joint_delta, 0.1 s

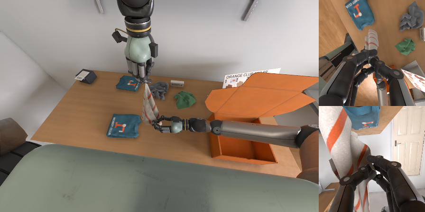R joints 56 49 -107 116 3 18 -44, 355 59 1012, -2 98 -18, -100 -1 1, 0, tips 0 -6 145, 23 -2 144, 0 10 149, -23 -2 145. L joints 146 25 -112 118 -72 46 -28, 411 100 1294, -1 3 -100, 89 -45 -2, 0, tips 0 4 145, 23 3 144, 0 -11 150, -23 3 145. Torso joints 851. Base. Head 7 57. Camera 124 8 1564, 53 7 -84, 13 -99 0

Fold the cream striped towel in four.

R529536499536460480521501t500511495i500499500m500490496r500500500 L491532499516502499523500t500491496i500499500m500515494r500500500 B500500500 E500500
